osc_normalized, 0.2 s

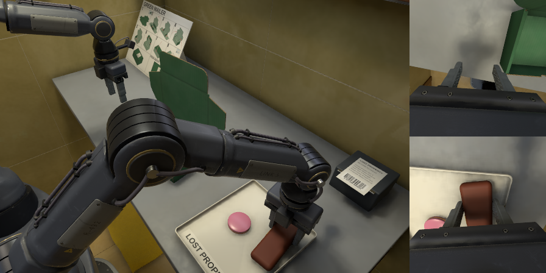R 517 -448 20, 0 0 -100, 1 -100 0, 55. L 484 191 143, 0 0 -100, -1 -100 0, 59. Base. Camera 131 -570 623, 54 54 -65, 70 -71 -1

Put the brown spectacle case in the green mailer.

[0.006, -0.004, 0.161, 0.000, 0.000, 0.000, 0.06, 0.000, 0.000, 0.000, 0.000, 0.000, 0.000, -0.08, 0.000, 0.000, 0.000]
